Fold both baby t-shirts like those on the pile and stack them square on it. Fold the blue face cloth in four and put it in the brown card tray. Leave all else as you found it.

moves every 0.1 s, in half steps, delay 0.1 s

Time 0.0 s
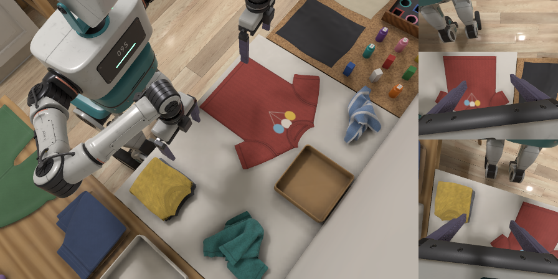C569 R459729334501600500552500586128e396674294 L515722409500600500552500585128e492667480

hold
B505500500
B518500500
B532500500
B537500500
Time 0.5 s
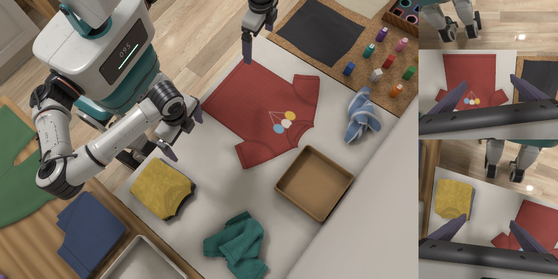C569 R463728332501600499552500586128e399674292 L519721407500600500552500585128e495667478

B530500500
B515500500
hold
hold
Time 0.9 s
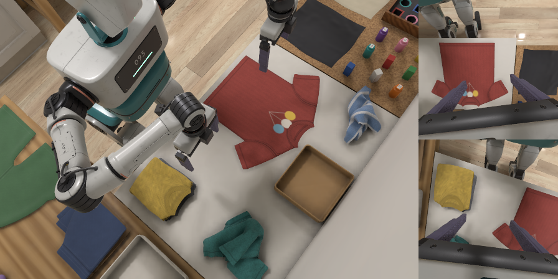C569 R472729326501600500552500586128e410674285 L529722401500600500552500585128e506667471

hold
hold
hold
hold
R500506514500514500494 L494508506500488500494
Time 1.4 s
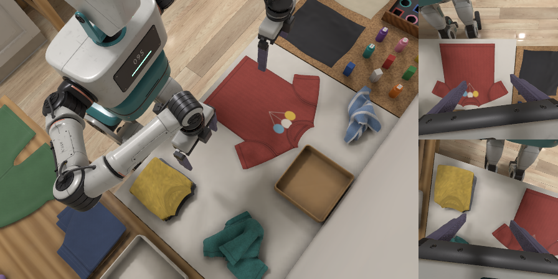C569 R472729326501600500552500586128e409674286 L528722401500600500552500585128e505667472

R498514527500528500489 L488518512500478500489
R499516533500532500500 L486522516500474500500
R498516532500532500483 L489520516500472500483
R499516533500530500500 L488520515500474500500
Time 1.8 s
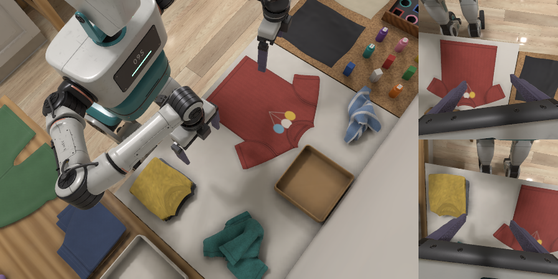C569 R472731331501600499565500576128e411674287 L526725403500600500540500592127e505668475

R498516532500530500494 L488520515500474500495
R498516532501532502500 L488520515500474500500
R497516533503532501495 L488520515500474500494
R499516533502532499500 L488520515500474500500e494502518
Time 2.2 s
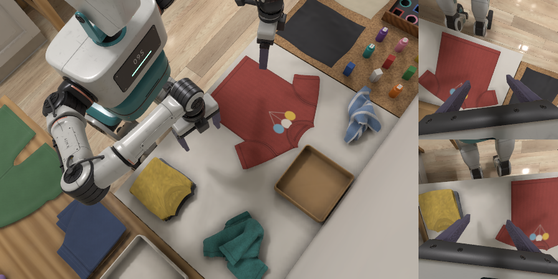C569 R471734337501600499580500561106e415673289 L524729406500600500523500597106e504670479

R499516533500532500494 L486520516501474502495e493502519
R498516532500530500500e513488518 L486520516499474503500e494506518
R498516532500530500494 L488522515500474500494
R498514532500532500500 L488520515500472500500
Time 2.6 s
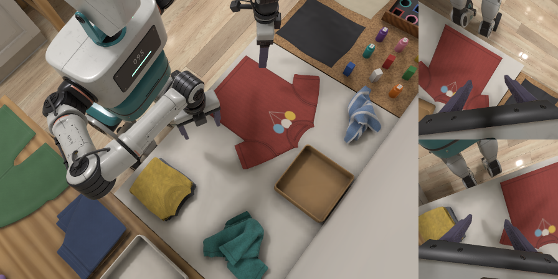C569 R471738345500600499593500537095e418671293 L521734410500600500501500600095e503671483

R499516533500532500495 L488520515500472500495
R499516533502532499500 L488520515500474500500
R498516532502532499494 L488520515500474500494
R498516532500530500500 L488520515500474500500
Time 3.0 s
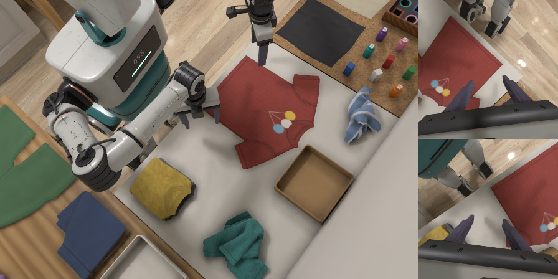C569 R471741352500600499599500516084e421669296 L518738413500600500482500598084e502673487

R498516532500530500495 L488520515500474500494
R499514533500532500500 L488520515500474500500
R498514532500532500494 L488520515500474500495
R499516533502532499500e514488522 L486520516500474500500e493504516
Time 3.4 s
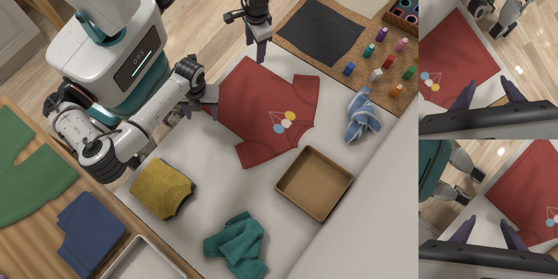C569 R470745360500600499599500489073e425668301 L515743416500600500460500592072e501675490

R498516532502532499495 L486520516500474500494
R498514532500532500500 L488520515500474500500
R498516532501530502494 L488522515499474503495
R499516533502530499500 L488520515501474502500
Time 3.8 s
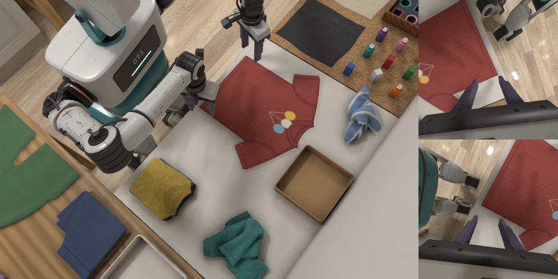C569 R470748366500600499595499467062e429666306 L513747419501600500445500583061e499677494

R499516533502532499495 L488520515500474500494e497522514
R498516532500532500500 L486520516500474500500e497530518
R500514531500530500500 L488518515500476500500e495520515
R499508517500518500500 L493512507500484500500
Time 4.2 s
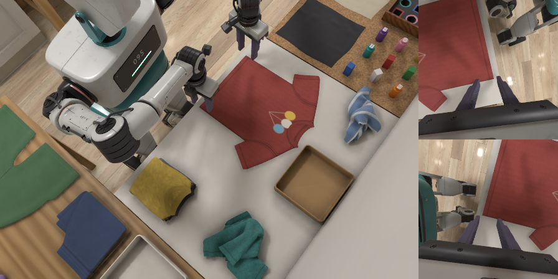C569 R470752374500600500582500443051e432665312 L509752423500600500427500568050e499682497

R499502506
L500500500
hold
R500504500 L500502500
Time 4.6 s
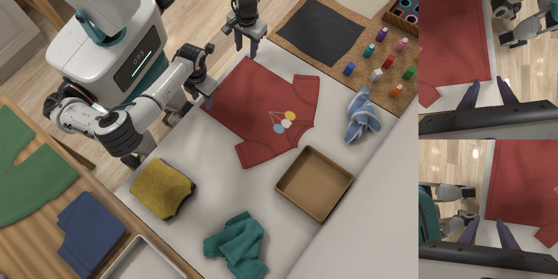C569 R470753376500600500577500437051e433665314 L508753424500600500422500563050e498683498

R502518499 L502518499
R502532499 L502534496
R500534500 L504534495
R500528500 L502526496
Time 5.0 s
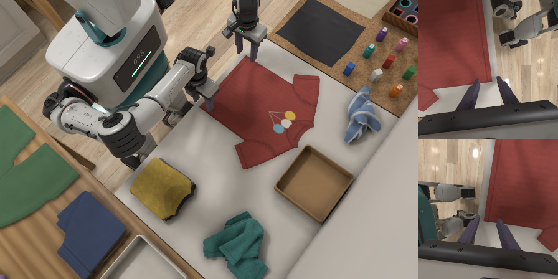C569 R470757376500600500578500437051e435666314 L509757424500600500422500563050e499684498

R500520500 L502520499
R502514499 L500514500
R500510500 L500510500e503512501
R500508500 L500508500e503512501
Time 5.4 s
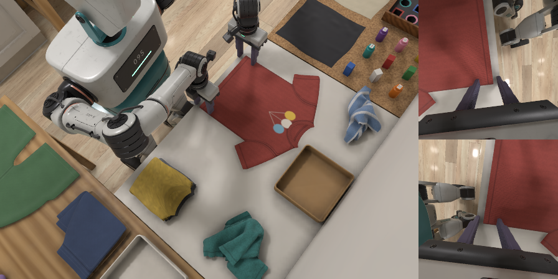C569 R470762376500600500578500437051e436669315 L509762423500600500422500563050e500685497

R500506500 L500506500e501506502
R500504500 L500504500e502506499
Le502506499
hold
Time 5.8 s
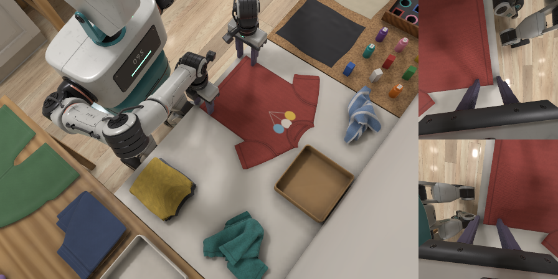C569 R470763376500600500577499437051e436669315 L509763423500600500422500563050e500687497

hold
hold
R500504500501500502490 L500504500500500500491
hold
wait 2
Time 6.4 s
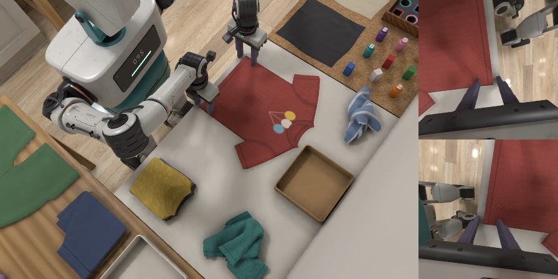C569 R470763376501600500577499437041e436669315 L509763423501600499422501563050e500688498

hold
hold
R497504499500500500490 L499504503501500502490
hold
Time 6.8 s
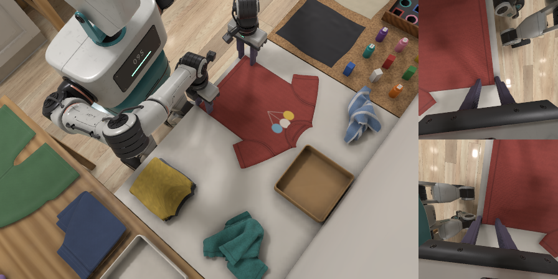C569 R470763376500600500577500437041e436669315 L509763423501600499422501563041e500688498

hold
R500504500
R500504500501500502492 L498504501503500501492
hold
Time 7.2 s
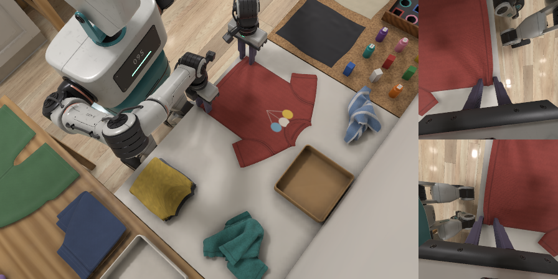C569 R470763376501600500577499437031e436669315 L509763423501600499422501563031e500688498

hold
hold
R498504501499500503490 L498504501501500502490
hold
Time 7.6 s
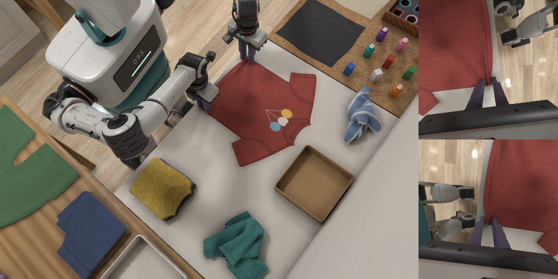C569 R470763376501600500577499437023e436669314 L509763423501600500422501563023e500687497

hold
hold
R498504501501500502493 L498504501501500502493
R498504501501500502493 L498502501501500502493
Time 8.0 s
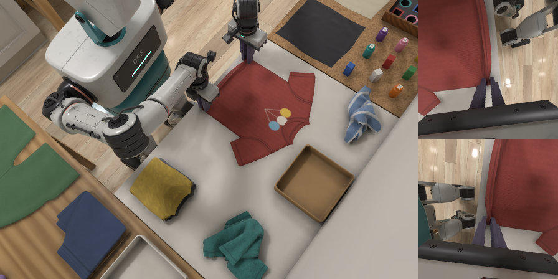C569 R470763376500600500577499437013e436669315 L509763423501600500422501563014e500687497

hold
hold
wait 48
R504486495 L505484497
R510466489 L509466492
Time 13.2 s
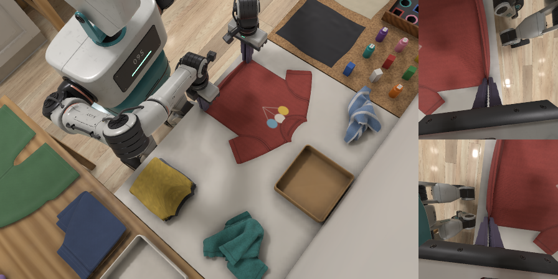C569 R470763376500600500577500436004e436669315 L509763423500600500422500563005e500687497

R514456484e484480493 L512456488
R512456485 L510454489
R508454490 L506454491
R502454492 L502454492e499478491
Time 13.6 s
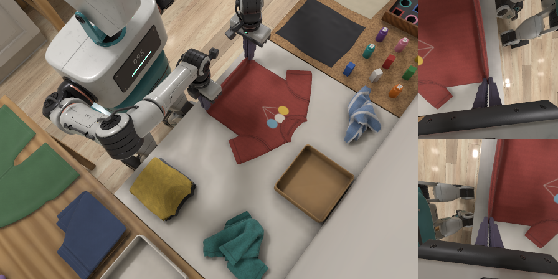C569 R472756374500600500577500436004e433666313 L511755421500600500422500563005e501684495

R499452491 L499454494e496474493
R495450491 L496452493
R492450491 L492450491
R490450487 L490448487
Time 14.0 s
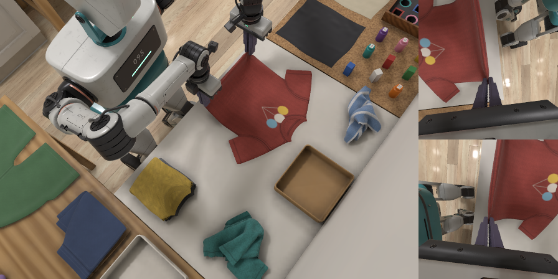C569 R473745372500600500577500437004e430662312 L511745420500600500422500563005e500679494

R488448484 L489448486
R488446484 L488448484
R485448483 L485448483
R484448482 L485446483
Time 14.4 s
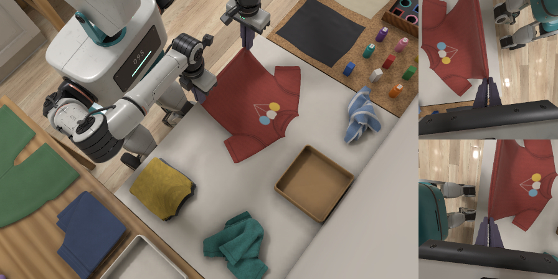C569 R470732369500600500577500437004e424658309 L509732416500600500422500563005e500674490

R484446482 L486446481e495466480
R487446482 L486448481
R488448484e475480497 L488448484
R489448486 L487448487
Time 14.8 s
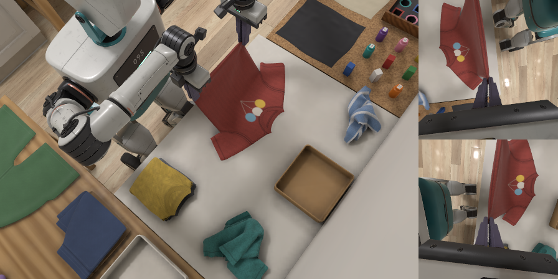C569 R467720365500600500577500437004e419654307 L505720412500600500422500563005e499667486

R487448487500500500500 L487448487498500501500
R486450490502500499500 L488450488
R488450491 L486450492498500501500
R484450493502500499500 L484450493497500502500e488476491
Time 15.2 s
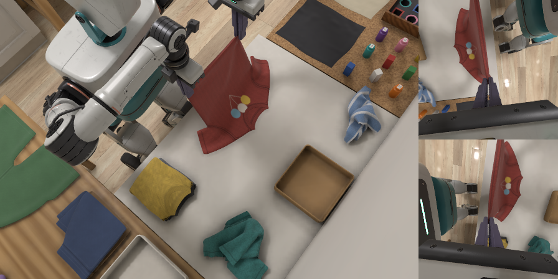C569 R464708362501600501577500436004e414651306 L503709409500600499422500563005e498662482

R482450494502500496500 L483450496
R481450495 L482450497498500501500
R480450498502500499500 L480450498498500504500
R479450501502500499500 L480450498
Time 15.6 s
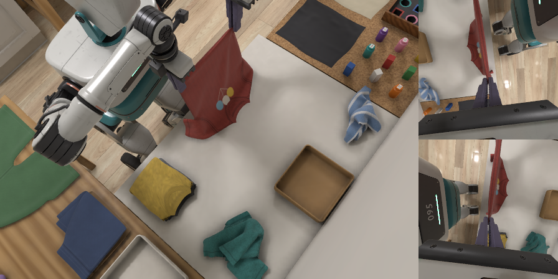C569 R460697361503600502577500437004e409648305 L499697408499600497422500563005e496657480

R478450502e478484506 L479450501498500501500
R477450500502500499500e477482509 L478450502498500501500
R478450502503500498500 L476450503497500502500
R480454503 L478454502
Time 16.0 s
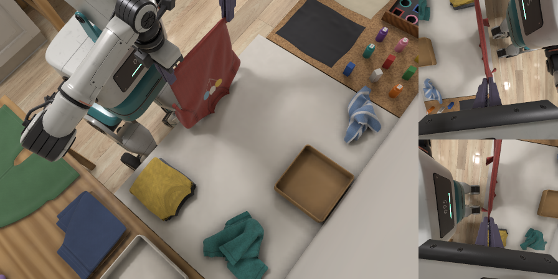C569 R455686361504600504577500437004e404645307 L494686408497600496422500563005e493653478

R488472503 L488472503e488486496
Le493492500
R500500500
hold
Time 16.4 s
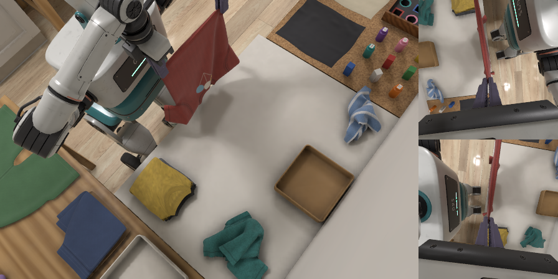C569 R452679361505600505577500436004e402643308 L491679409496600495422501563005e491650477

hold
hold
hold
hold
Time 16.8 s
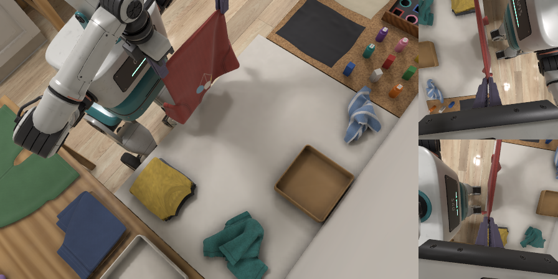C569 R452680361504600505577500436004e402643308 L491680409496600495422500563005e491650477

hold
hold
hold
hold
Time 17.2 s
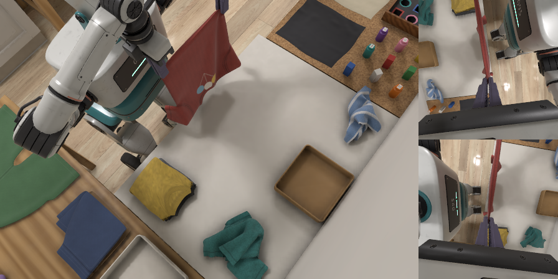C569 R452680361504600505577500436004e402643308 L491680409496600495422500563005e491650477

hold
hold
hold
hold
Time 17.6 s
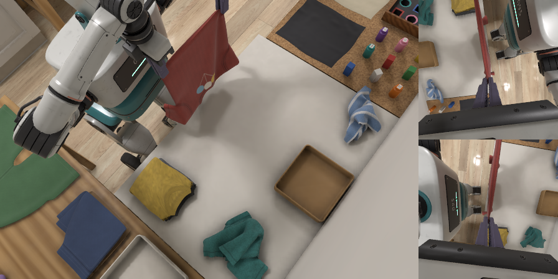C569 R452680361504600505577500436004e402643308 L491680409496600495422500563005e491650477

hold
hold
hold
hold
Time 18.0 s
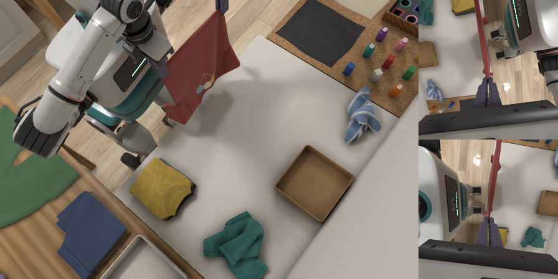C569 R452680361504600505577500436004e402643308 L491680409496600495422500563005e491650477

hold
hold
hold
R509510492 L509510492
R519520486 L517520485
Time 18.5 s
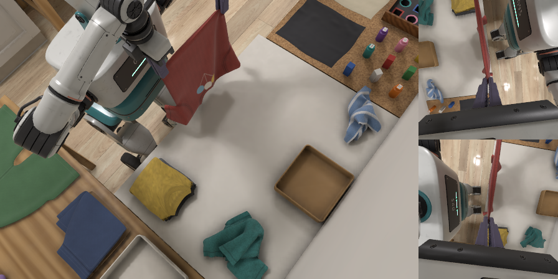C569 R452680361504600505577500436004e402643308 L491680409496600495422500563005e491650477

R523526481498500501500 L523526481502500499500
R523528481 L523526481
R523528481498500501500 L523528481502500499500
R526530477497500499500 L527530479501500497500
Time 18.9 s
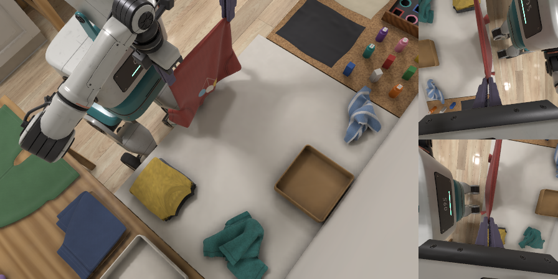C569 R456684358504600504577500437004e405646306 L495684406496600495422500563005e493652475

R527532476497500499500 L529532478500500496500
R529534478497500499500 L527534476
R530534477494500499500 L530536477500500496500e509506488
R531536474e509510495 L532536476e507504489
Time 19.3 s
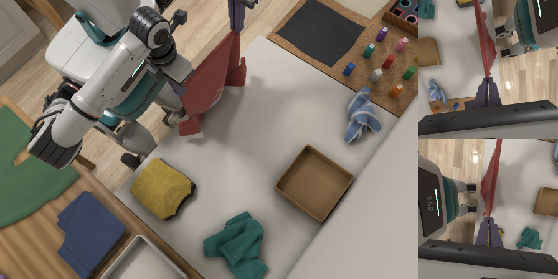C569 R463692353504600502577499437004e408649303 L502692400499600496422501563005e496654472

R531536474497500499500 L531536474498500497500
R531536474496500498500 L531536474498500497500
R532536476 L531536474500500496500
R529536475496500498500 L532536476500500496500
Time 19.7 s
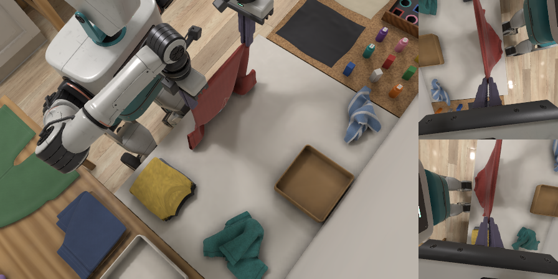C569 R470700347505600499577496437004e410652302 L509700395501600495423504563005e499656469

R529536475 L530536477500500496500
R530536477496500498500 L529536475498500497500
R529536475496500498500 L529534475498500497500
R530536477498500497500 L530534477498500497500
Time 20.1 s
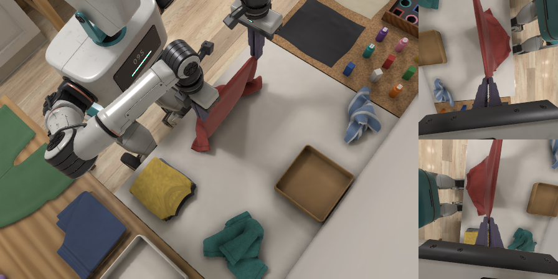C569 R476708342506600497577494437004e413656300 L515708389504600495423506563005e502658465

R530534477498500497500 L530536477498500497500
R529536475496500498500 L529536475497500495500
R529536475496500498500 L529536475e507508484
R529536475496500498500 L529534475498500497500
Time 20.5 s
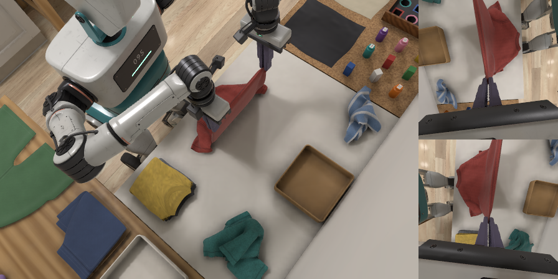C569 R483716336507600495577491437004e416660299 L522716384507600494423509563005e504661461

R530536477496500498500 L530536477498500497500
R529534478498500497500 L527534479498500497500
R518520487498500497500 L518520487
R504506495
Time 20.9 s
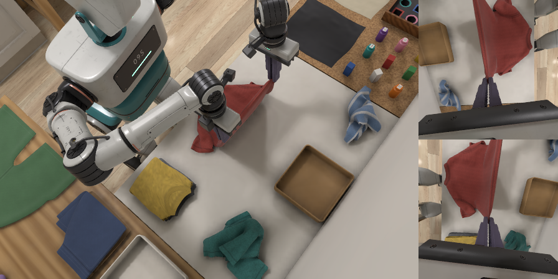C569 R489723332509599493577489437004e419664298 L528723379508599493423511563005e506664456

L500500500499500498500
hold
hold
hold
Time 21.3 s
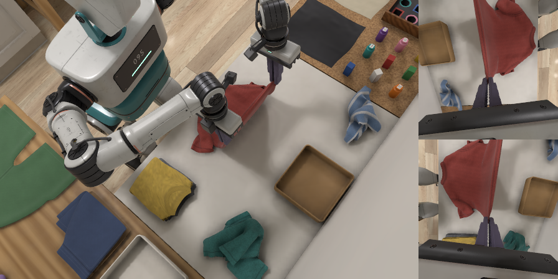C569 R490725330510599492577487437004e419664298 L529725378509599492423512563005e506664456

hold
R502502499 L502502499
R513516490499500498500e504502502 L513516490499500498500
R525532480 L523532481498500497500
R531540474498500497500 L530540477498500497500
R529540475497500495500 L529538475498500497500
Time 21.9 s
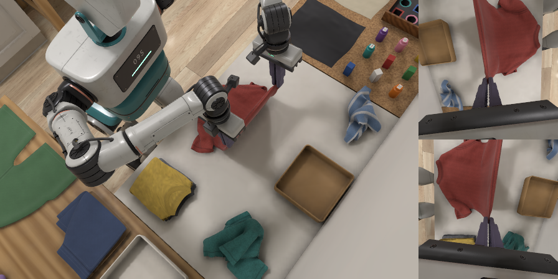C569 R493728328510599491577487437004e420666298 L532728376511599491423514563005e507666455

R527538476495500496500 L529536475495500496500
R529536478496500498500 L529536478495500496500
R529536478498500497500 L529538478497500495500
R527538479497500495500 L526536477497500495500
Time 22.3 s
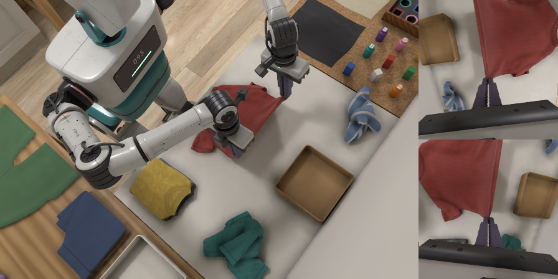C569 R499737323513599489576483438004e423670298 L538737371513599489424517562005e509670450

R526536477497500495500 L527536479
R525536480497500495500 L527536479496500498500e505514481
R525534480497500495500 L525536480495500496500
R525534480 L523534481497500495500
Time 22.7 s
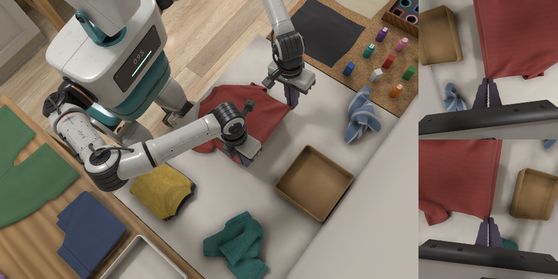C569 R505745318516598487576479438004e425675297 L544745366515598487424520562005e511674446

R525534480496500498500 L525534480497500495500
R523536481495500496500 L524534478497500495500
R523534481497500495500 L523532481497500495500
R522532482497500495500 L522532482495500496500
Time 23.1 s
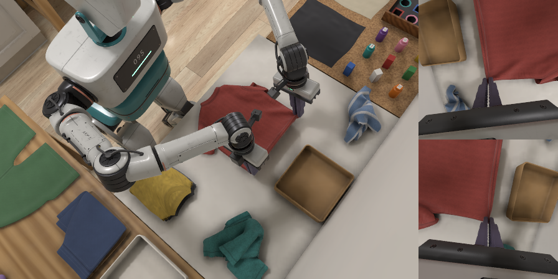C569 R511752314518597485575476439004e428679298 L550753361518597485425524562005e512678442

R522532482497500495500 L523532484
R520530483498500497500 L521530485498500497500
R513518490 L512520488498500497500
R503506498499500498500
